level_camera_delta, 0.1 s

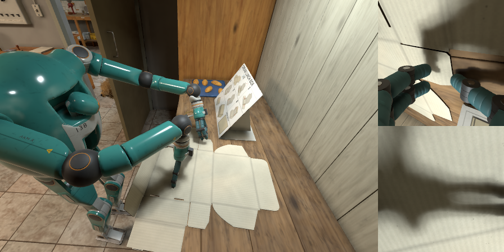R -19 591 450, 0 100 1, 35 -1 94, 126, tips 0 -88 138, 12 85 140, -12 84 140. L 91 573 638, 26 78 -57, 34 48 81, 23, tips 0 20 146, 12 -20 147, -12 -20 147. Base. Camera 599, 1 62 78, 100 -2 0

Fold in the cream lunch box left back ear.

R500511499499500501500t500503502i500498501m500499501 L497502497500500502508t500508502i500500500m500500500 B500500500
